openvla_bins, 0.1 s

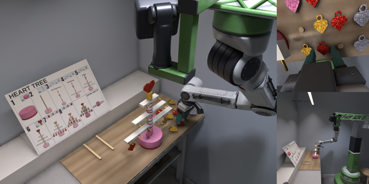R 232 147 1350, -16 78 61, 70 -35 62, 49. Base. Camera 962, -4 -81 -58

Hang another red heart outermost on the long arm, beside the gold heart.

127 132 131 128 128 128 132 128 128 128
